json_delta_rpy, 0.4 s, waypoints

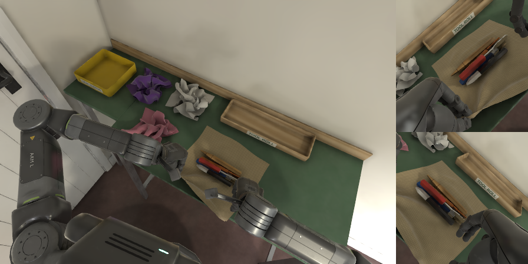R 401 -89 69, -13 5 -99, 98 16 -12, 39, tips 15 20 125, 24 74 125, 7 74 126, -10 40 66, -21 39 59. L 401 122 49, -17 -7 -98, -96 24 15, 0, tips 14 -38 125, 23 -48 125, 6 -49 126, -10 -43 56, -22 -42 51. Base. Camera 164 -59 775, 47 23 -85, 49 -87 4

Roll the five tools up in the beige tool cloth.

{"right": {"position": {"x": -5.2, "y": 0.3, "z": 2.6}, "grip": 0.46, "thumb": {"thumb_x": 0.1, "thumb_y": -1.6, "thumb_z": -0.1}, "index": {"index_x": 0.0, "index_y": 2.2, "index_z": 0.0}, "middle": {"middle_x": 0.0, "middle_y": 2.4, "middle_z": 0.0}, "ring": {"ring_x": -0.1, "ring_y": -0.1, "ring_z": 0.0}, "little": {"little_x": -0.5, "little_y": 0.0, "little_z": 0.0}}, "left": {"position": {"x": 28.9, "y": -2.2, "z": 26.0}, "rotation": {"roll": -3.1, "pitch": 0.0, "yaw": 0.6}, "thumb": {"thumb_x": 1.8, "thumb_y": -15.9, "thumb_z": -5.5}, "index": {"index_x": -1.7, "index_y": 5.5, "index_z": -1.9}, "middle": {"middle_x": -0.6, "middle_y": 7.4, "middle_z": -4.4}, "ring": {"ring_x": -0.1, "ring_y": -0.2, "ring_z": -0.2}, "little": {"little_x": 0.5, "little_y": 0.2, "little_z": 0.4}}}
